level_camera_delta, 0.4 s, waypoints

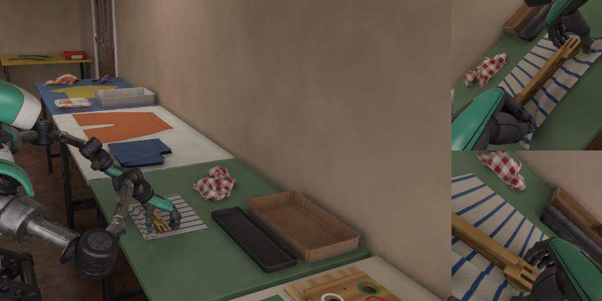R -194 752 1348, -1 100 0, 88 1 47, 60, tips 15 9 125, 21 84 125, 4 84 125, -13 85 122, -28 86 109. L -348 729 1492, -2 100 0, -98 -2 -21, 0, tips 14 -46 124, 21 -50 126, 4 -47 125, -12 -47 122, -27 -49 109. Base. Camera 768, 1 33 94, 100 -3 0

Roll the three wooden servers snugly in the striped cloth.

R500505500500500500501t500500499i500501500m501500501r500500500l500500500 L500500500t504474488i498517492m501507496r500500500l500500500 B500500500
